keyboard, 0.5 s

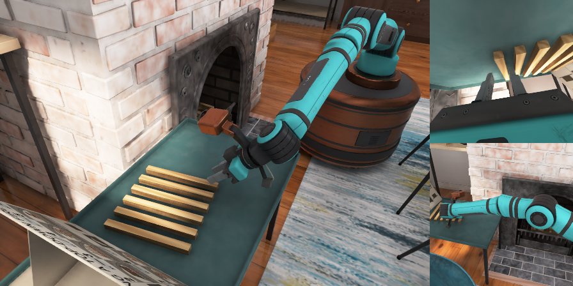R 19 595 637, -67 71 22, -31 0 -95, 34. Base. Camera 1100, 2 60 80, 100 -3 0

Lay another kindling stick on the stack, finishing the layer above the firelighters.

> d1 f28 s2
